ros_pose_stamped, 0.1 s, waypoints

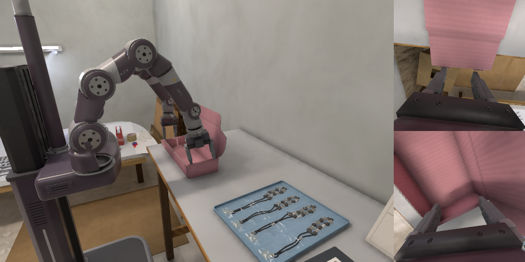R 467 -150 67, 19 -1 -98, 96 -22 19, 89. L 466 312 15, -1 1 -100, -100 9 1, 58. Base. Camera 112 -926 503, 37 86 -34, 91 -41 -3
right_pose: {position: {x: 0.4671, y: -0.1500, z: 0.0670}, orientation: {x: 0.778, y: 0.620, z: 0.072, w: 0.065}}
right_gripper: {position: 0.0886}
left_pose: {position: {x: 0.4659, y: 0.3124, z: 0.0151}, orientation: {x: 0.676, y: -0.737, z: -0.008, w: 0.001}}
left_gripper: {position: 0.0579}
base: {forward: 0.0000, left: 0.0000, turn_left: 0.000}

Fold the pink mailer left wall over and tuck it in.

right_pose: {position: {x: 0.4644, y: -0.1498, z: 0.0581}, orientation: {x: 0.780, y: 0.620, z: 0.060, w: 0.048}}
right_gripper: {position: 0.0884}
left_pose: {position: {x: 0.4649, y: 0.3070, z: 0.0177}, orientation: {x: 0.675, y: -0.736, z: 0.027, w: -0.028}}
left_gripper: {position: 0.0581}
base: {forward: -0.0003, left: -0.0005, turn_left: 0.001}
